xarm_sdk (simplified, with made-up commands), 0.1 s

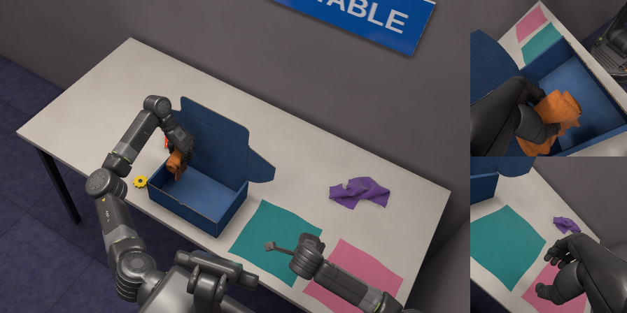R 376 -96 1003, 0 -1 -100, 98 18 0, 40, tips 15 19 124, 21 74 125, 4 74 125, -12 75 122, -28 77 109. L 489 430 984, 0 12 -99, -2 99 12, 16, tips 16 -27 125, 21 -58 126, 4 -57 126, -12 -51 122, -28 -53 109. Base. Camera -252 -183 2297, 52 28 -81, 52 -86 4
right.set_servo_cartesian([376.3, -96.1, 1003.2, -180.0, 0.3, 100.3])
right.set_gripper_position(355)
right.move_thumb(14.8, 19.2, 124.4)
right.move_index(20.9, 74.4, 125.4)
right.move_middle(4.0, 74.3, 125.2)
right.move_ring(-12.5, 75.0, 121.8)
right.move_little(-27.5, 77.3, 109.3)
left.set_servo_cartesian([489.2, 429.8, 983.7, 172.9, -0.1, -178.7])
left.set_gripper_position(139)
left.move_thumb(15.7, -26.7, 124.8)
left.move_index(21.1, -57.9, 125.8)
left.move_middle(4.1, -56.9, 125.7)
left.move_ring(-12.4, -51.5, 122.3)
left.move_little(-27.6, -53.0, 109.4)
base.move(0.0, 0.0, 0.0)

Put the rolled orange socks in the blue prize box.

right.set_servo_cartesian([376.2, -96.1, 1003.1, -180.0, 0.3, 100.2])
right.move_thumb(14.5, 18.8, 124.5)
right.move_index(20.8, 74.6, 125.4)
right.move_middle(4.0, 74.7, 125.2)
right.move_ring(-12.5, 75.2, 121.7)
right.move_little(-27.4, 77.1, 109.3)
left.set_servo_cartesian([490.3, 432.9, 953.4, 172.2, 0.1, -179.1])
left.set_gripper_position(7)
left.move_thumb(15.1, -30.3, 124.4)
left.move_index(20.9, -55.9, 125.5)
left.move_middle(4.1, -56.0, 125.5)
left.move_ring(-12.2, -50.5, 121.9)
left.move_little(-27.3, -53.6, 109.4)
base.move(0.0, 0.1, 0.0)
